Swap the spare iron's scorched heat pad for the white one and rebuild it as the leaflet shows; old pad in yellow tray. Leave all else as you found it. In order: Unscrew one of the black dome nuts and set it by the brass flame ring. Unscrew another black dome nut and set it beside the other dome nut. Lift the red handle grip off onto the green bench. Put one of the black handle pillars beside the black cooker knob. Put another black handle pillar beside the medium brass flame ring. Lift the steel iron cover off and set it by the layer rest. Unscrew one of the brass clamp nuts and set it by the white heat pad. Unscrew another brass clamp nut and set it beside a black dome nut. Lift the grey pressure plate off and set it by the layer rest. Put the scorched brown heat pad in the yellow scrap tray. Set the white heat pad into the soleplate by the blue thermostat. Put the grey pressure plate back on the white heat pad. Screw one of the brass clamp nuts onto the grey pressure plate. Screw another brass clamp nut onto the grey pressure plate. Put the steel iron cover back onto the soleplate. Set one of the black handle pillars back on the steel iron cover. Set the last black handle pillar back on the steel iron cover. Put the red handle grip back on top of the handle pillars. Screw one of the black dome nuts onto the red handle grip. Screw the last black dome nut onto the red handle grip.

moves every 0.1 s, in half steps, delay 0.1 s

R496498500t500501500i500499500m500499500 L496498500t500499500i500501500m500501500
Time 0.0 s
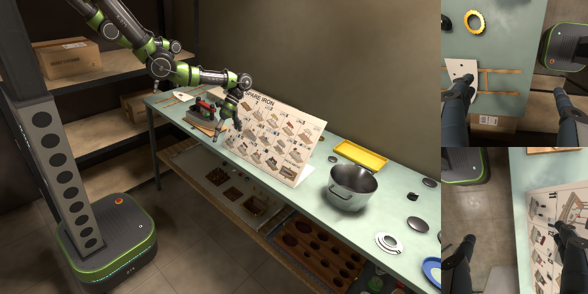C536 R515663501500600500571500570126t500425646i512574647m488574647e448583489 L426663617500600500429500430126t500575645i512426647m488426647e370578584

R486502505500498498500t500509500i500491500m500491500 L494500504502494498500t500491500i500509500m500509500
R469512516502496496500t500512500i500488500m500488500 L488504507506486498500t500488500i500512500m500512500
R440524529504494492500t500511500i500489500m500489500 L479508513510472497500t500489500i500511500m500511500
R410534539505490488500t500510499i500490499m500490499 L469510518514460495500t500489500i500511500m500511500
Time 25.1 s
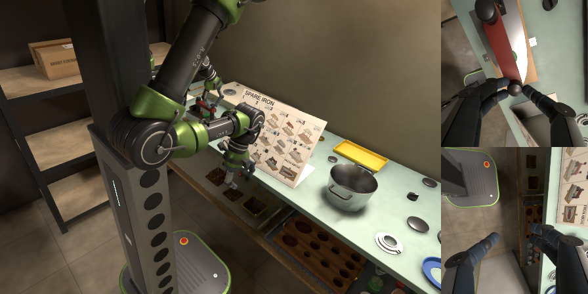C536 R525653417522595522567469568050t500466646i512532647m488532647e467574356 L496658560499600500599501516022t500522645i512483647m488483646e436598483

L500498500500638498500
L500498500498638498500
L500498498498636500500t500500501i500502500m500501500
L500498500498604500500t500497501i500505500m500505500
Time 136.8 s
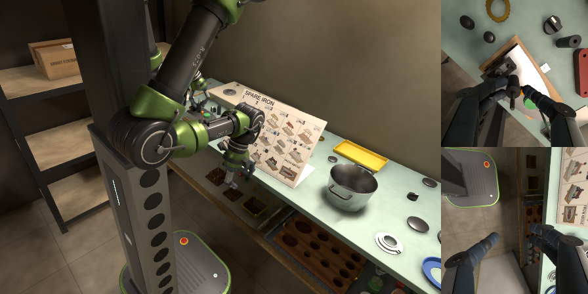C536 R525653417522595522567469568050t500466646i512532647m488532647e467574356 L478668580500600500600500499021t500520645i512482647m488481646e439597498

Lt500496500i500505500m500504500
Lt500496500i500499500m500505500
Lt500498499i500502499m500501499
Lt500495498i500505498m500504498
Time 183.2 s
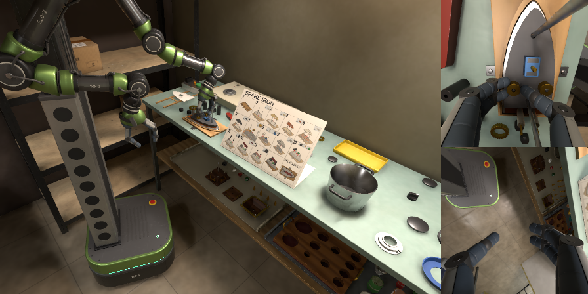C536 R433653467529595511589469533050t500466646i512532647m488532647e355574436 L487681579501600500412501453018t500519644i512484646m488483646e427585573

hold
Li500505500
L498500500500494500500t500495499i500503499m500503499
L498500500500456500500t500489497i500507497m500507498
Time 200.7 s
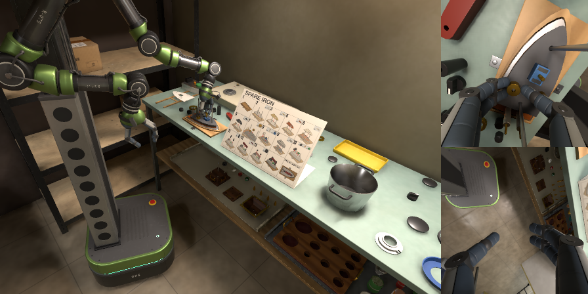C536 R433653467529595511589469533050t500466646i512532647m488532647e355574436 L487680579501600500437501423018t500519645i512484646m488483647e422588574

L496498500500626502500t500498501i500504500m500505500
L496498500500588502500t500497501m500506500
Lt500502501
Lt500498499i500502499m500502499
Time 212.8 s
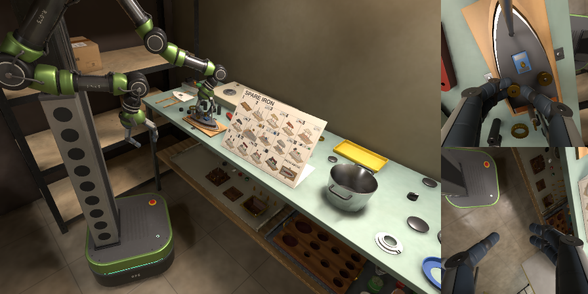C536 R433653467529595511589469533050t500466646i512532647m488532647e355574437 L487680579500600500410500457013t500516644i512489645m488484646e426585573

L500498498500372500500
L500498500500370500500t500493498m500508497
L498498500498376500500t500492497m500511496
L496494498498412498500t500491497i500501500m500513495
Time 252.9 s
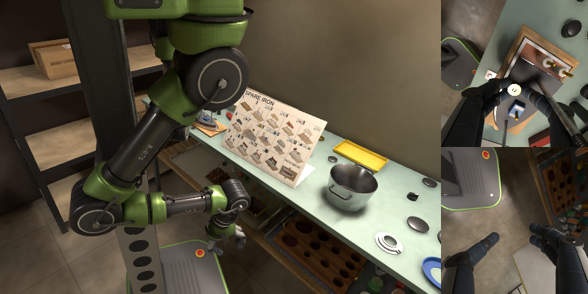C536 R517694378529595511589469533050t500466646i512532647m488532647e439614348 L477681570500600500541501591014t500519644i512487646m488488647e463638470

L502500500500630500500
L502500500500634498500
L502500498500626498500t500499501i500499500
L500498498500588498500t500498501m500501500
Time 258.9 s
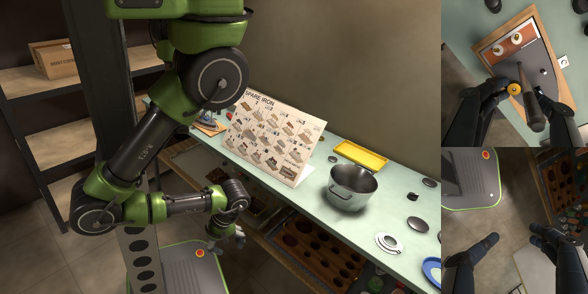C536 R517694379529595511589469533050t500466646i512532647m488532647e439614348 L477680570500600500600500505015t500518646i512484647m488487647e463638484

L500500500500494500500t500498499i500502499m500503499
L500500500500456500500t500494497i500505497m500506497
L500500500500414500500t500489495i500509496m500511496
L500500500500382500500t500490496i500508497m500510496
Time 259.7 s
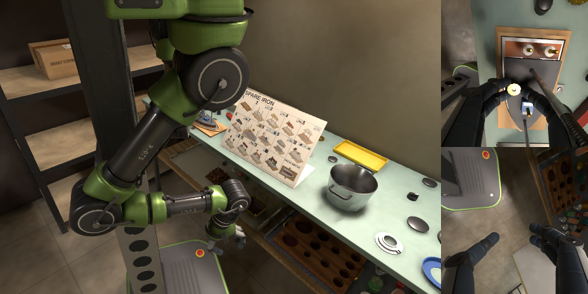C536 R517694378529595511589469533050t500466646i512532647m488532647e439614348 L477681570500600499568501573012t500516645i512486646m488488647e464639473

Lt500489496i500507498m500509497
L500498500502486500500t500491497i500506498m500508497
Lt500489496i500507497m500510496
Lt500488496i500509497m500511496
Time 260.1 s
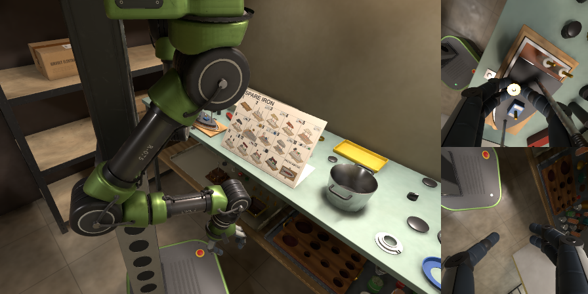C536 R517694378529595511589469533050t500466646i512532647m488532647e439614348 L477681570500600500535500594012t500516645i512486646m488488647e463638469

Lt500490496i500507497m500509496
L498498500
Lt500489496i500508497m500510496
Lt500490497i500507498m500509497
Lt500492497i500506498m500507497
Lt500497499i500502499m500503499
L498498500500506500500t500501500i500499500m500499500
L498498498500544500500t500502500i500498500m500498500
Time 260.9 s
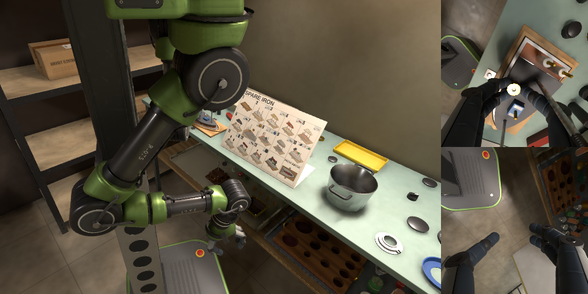C536 R517694378529595511589469533050t500466646i512532647m488532647e439614348 L477681570500600500535500594012t500516645i512486646m488488647e463638469

L500500498500586500500t500503500i500497500m500497500
L500500498500618500500
L502500500500630500500m500498500
L502498498500634498500
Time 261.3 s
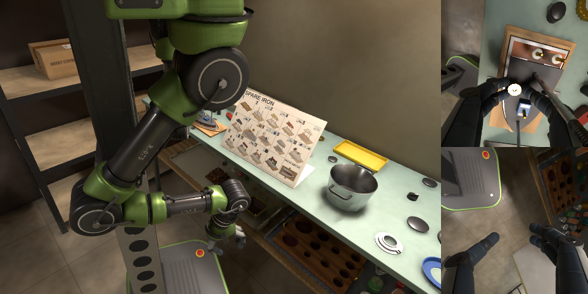C536 R517694378529595511589469533050t500466646i512532647m488532647e439614348 L477681570499600500569501572019t500520645i512483646m488485647e464639472

L502498498500626498500t500496500i500504500m500505500
L502498500500588498500i500505500
Lt500496500m500506500
L500500500t500498499i500502499m500503498
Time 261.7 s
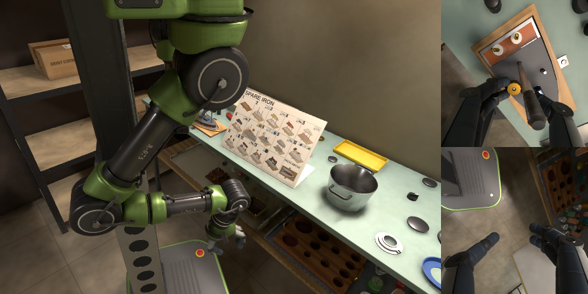C536 R517694379529595511589469533050t500466646i512532647m488532647e439614348 L477680570500600500600500505015t500518646i512484647m488487647e463638484

L500500500500494500500t500493497i500506497m500506497
L500500500500454500500t500488495i500510496m500510495
L500500502500412500500t500486495i500511496m500511496
L500498502500382500500t500487495m500511496
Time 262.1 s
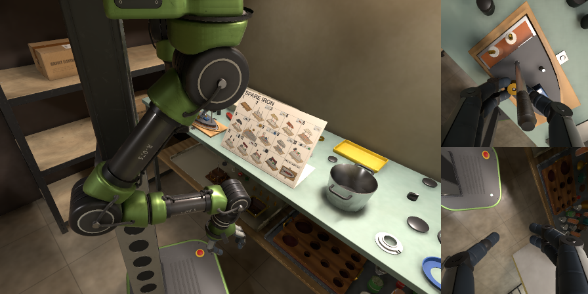C536 R517694379529595511589469533050t500466646i512532647m488532647e439614348 L477681570500600500599500516013t500517645i512486646m488488646e463639481

L500498502500372500500t500492497i500506498m500507498
L498498500500370500500
L498498500502378500500t500494498i500504499m500505498
L498498500502414500500t500498499i500501499m500502499
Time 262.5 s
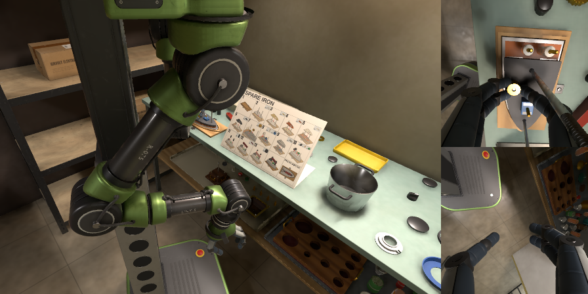C536 R517694378529595511589469533050t500466646i512532647m488532647e439614348 L477681570500600499560501580012t500517645i512487646m488488647e463639471

L500498500502462500500t500500499i500499500m500499500
L500498500500528500500t500502500i500497500m500498500
L500500498500582500500t500502500i500497500m500498500
L500500498500618500500
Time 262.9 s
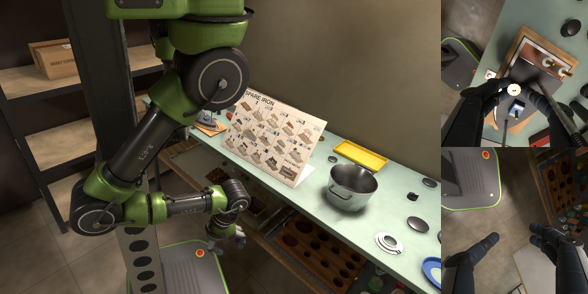C536 R517694378529595511589469533050t500466646i512532647m488532647e439614348 L477680570500600499547501588016t500519645i512485646m488486647e463639471

L502500498502632500500t500501500
L502498500502634498500m500499500
L502498500500626498500t500497501i500503501m500505500
L502498500500588498500
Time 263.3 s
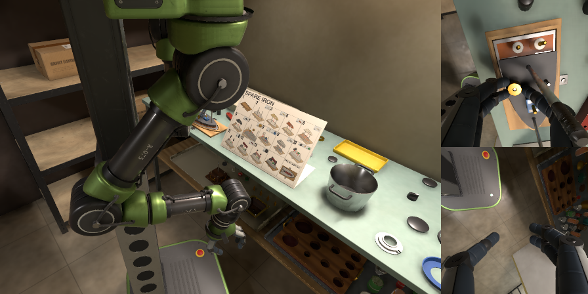C536 R517694379529595511589469533050t500466646i512532647m488532647e439614348 L477681570499600500592501540019t500520645i512483646m488485647e464639478

Lt500496501i500504501m500501500
Lt500498499i500502499m500503499
L500500500498494500500t500494497i500507497m500507497
L500500500498454500500t500489495i500510495m500511495
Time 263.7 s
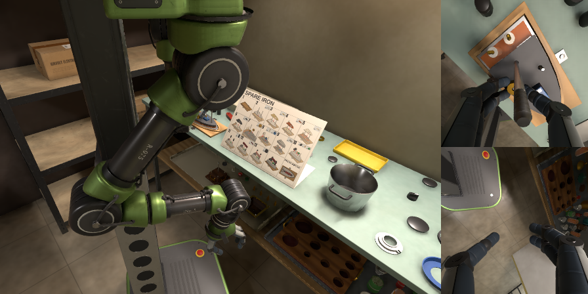C536 R517694379529595511589469533050t500466646i512532647m488532647e439614348 L477680570500600500600500502015t500518646i512484647m488486647e463638484

L500500502500412500500t500491496i500509496m500509496
L500498502500382502500t500492497m500508497
L500498502502372500500
L498498502502370500500
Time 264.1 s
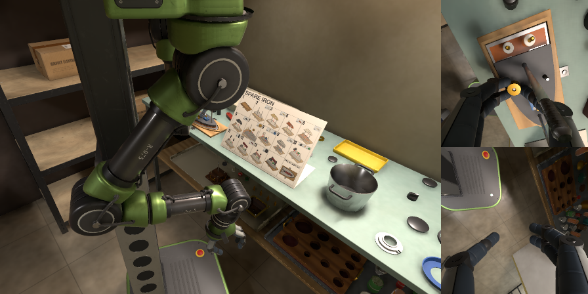C536 R517694378529595511589469533050t500466646i512532647m488532647e439614348 L477681570499600499586501551013t500517645i512486646m488488646e464639475

L498498502502378500500t500494498i500505498m500506498
L498498502502414500500t500498499i500502499m500502499
L498498502502462500500t500501500i500499500m500499500
L498498500502528500500t500502500i500498500m500498500
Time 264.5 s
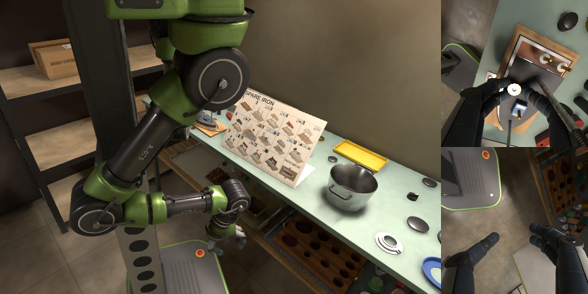C536 R517694378529595511589469533050t500466646i512532647m488532647e439614348 L477681570500600499541501591014t500518645i512485646m488488647e463638470

L500498498500584500500t500502500i500498500m500498500
L502500498500618500500
L502500500500632500500
L502498500500634498500
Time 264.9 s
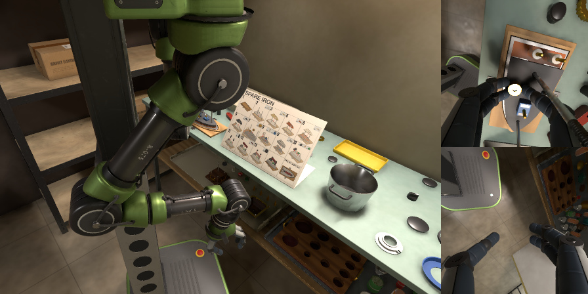C536 R517694379529595511589469533050t500466646i512532647m488532647e439614348 L477681570499600500576501565019t500520645i512483646m488485647e464639475

L502498498500626498500t500497501i500503501m500505500
L502498498500588498500t500496501i500504501
Li500504500m500505500
Lt500495500m500500499
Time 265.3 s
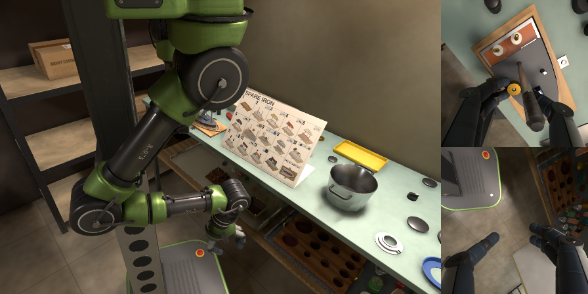C536 R517694379529595511589469533050t500466646i512532647m488532647e439614348 L477680570500600500600500504015t500518646i512484647m488487647e463638484

L500498500500494500500t500496498i500504498m500504498
L500500500500454500500t500491496i500508497m500508497
L500500500500412500500t500490495i500510496m500510496
L500498500500382500500i500509497
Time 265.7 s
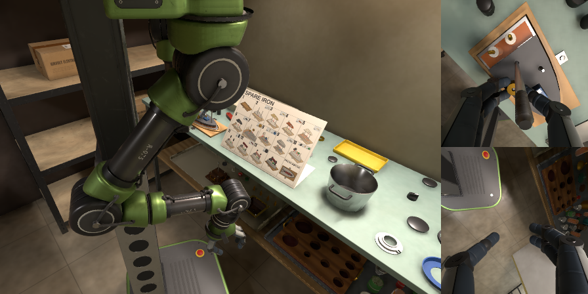C536 R517694379529595511589469533050t500466646i512532647m488532647e439614348 L477681570500600500599500516012t500516645i512486647m488488647e463639481

L498498500500372500500m500509497
L498498500500370500500t500489496i500509497m500509497
L498498502502378500500t500491497i500507498m500507498
L498498502504414500500t500497499i500502499m500502499
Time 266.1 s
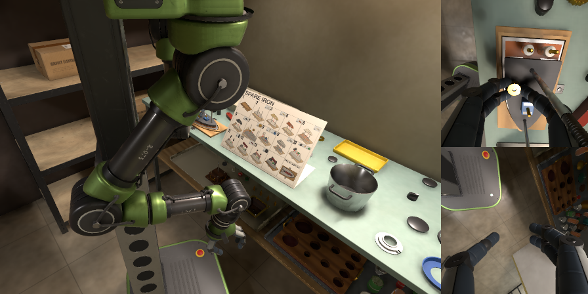C536 R517694378529595511589469533050t500466646i512532647m488532647e439614348 L477681570500600498560501580012t500517645i512487646m488489646e463639471

L500498500504462500500t500501500i500499500m500499500
L500498500502528500500t500502500i500497500m500498500
L500498498500582500500t500503500i500496500m500497500
L500498500500618500500
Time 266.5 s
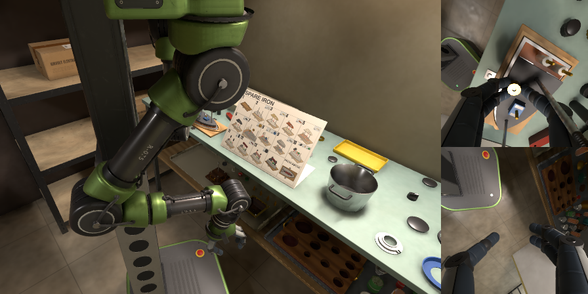C536 R517694378529595511589469533050t500466646i512532647m488532647e439614348 L477680570500600500547500588016t500519645i512485647m488487647e463638471

L502500500500630500500m500497500
L502498500500634500500
L502498498500626498500t500496500i500505500m500505500
L500498498500588498500
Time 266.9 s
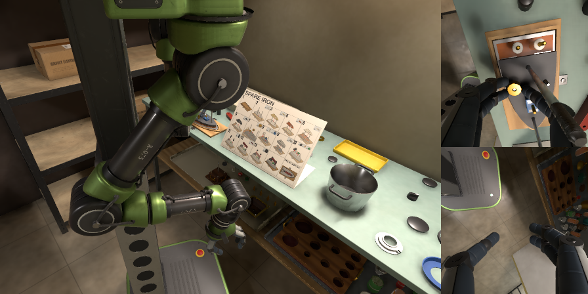C536 R517694379529595511589469533050t500466646i512532647m488532647e439614348 L477681570499600500592501540020t500520645i512482647m488484647e464639478

Lt500496500i500505500
Lt500499500i500501499m500502499
L500500500500494500500t500494498i500505498m500505498
L502500500500456500500t500489495i500509496m500509496
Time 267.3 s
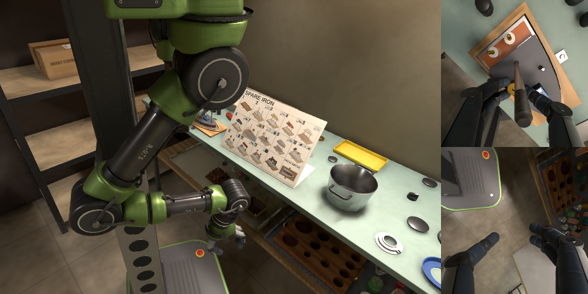C536 R517694379529595511589469533050t500466646i512532647m488532647e439614348 L477680570500600500600500502015t500518646i512485647m488487647e463638484

L500500502500414500500t500486494i500511496m500511495
L500498502500382500500
L498498500500372500500t500492497i500507498m500508497
L498498500502370500500
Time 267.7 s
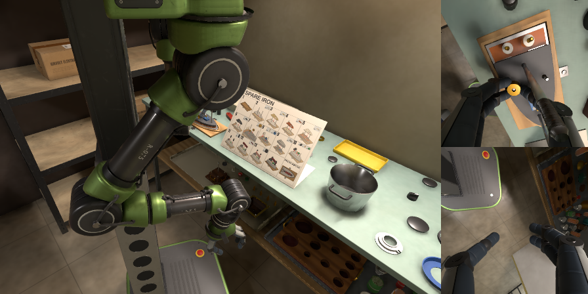C536 R517694379529595511589469533050t500466646i512532647m488532647e439614348 L477681570500600499586501551012t500516645i512487646m488488646e464639475

L498498500502378500500t500491497
L498498502502414500500t500489496i500508497m500509497
L500498502502454500500t500487495
Lt500489496
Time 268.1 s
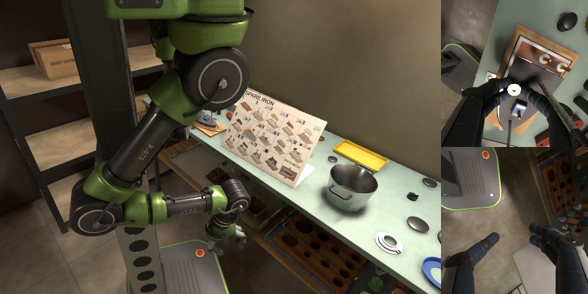C536 R517694378529595511589469533050t500466646i512532647m488532647e439614348 L477681570500600499538501592012t500517645i512487646m488488647e463638470

Lt500488496i500509497m500511496
L498498500t500488495i500510496
Lm500511495
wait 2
Lt500494498i500505498m500506498
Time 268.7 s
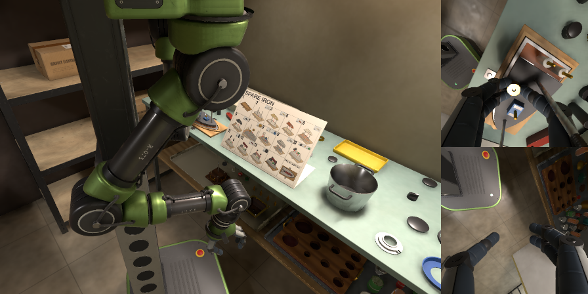C536 R517694379529595511589469533050t500466646i512532647m488532647e439614348 L477681570500600500535500594011t500516644i512487646m488488646e463638469

L498498500500508500500t500500501i500500501m500500501
L500498498500544500500t500502500i500498500m500498500
L500498498500586500500t500503500i500497500m500497500
L500500498500618500500
L500500498500632498500m500498500
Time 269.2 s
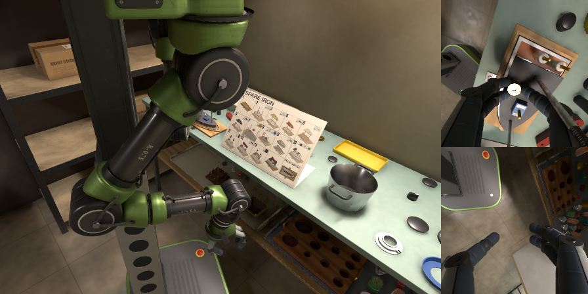C536 R517694378529595511589469533050t500466646i512532647m488532647e439614348 L477680570499600499554501584016t500519645i512485647m488486647e463638471

L502498498500634498500
L502498498500626498500t500497500i500504500m500505499
L502498500500588498500t500496501i500505500m500506500
hold
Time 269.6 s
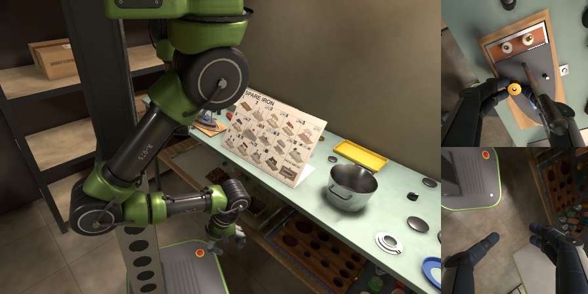C536 R517694379529595511589469533050t500466646i512532647m488532647e439614348 L477680570499600500599501514017t500519645i512484647m488486647e463638483

Lt500499499i500502499m500502499
L500500500500494500500t500494497i500507497m500506497
L500500500500456500500t500488494i500510495m500509495
L500498502500414502500i500511495m500510495
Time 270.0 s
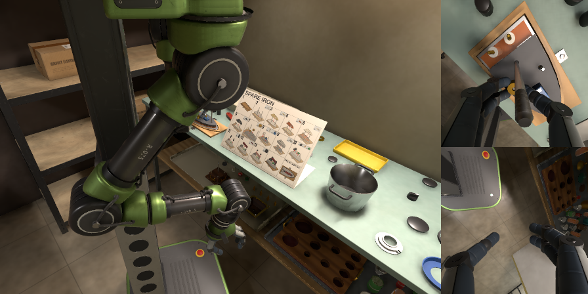C536 R517694379529595511589469533050t500466646i512532647m488532647e439614348 L477680570500600500600500505014t500518645i512485647m488488647e463638483

L500498502500382502500t500487495i500511496m500510496
L500498502500372500500
L498496502502370500500t500492497i500507498m500506498
L498496502502376500500t500494498i500505498m500504499
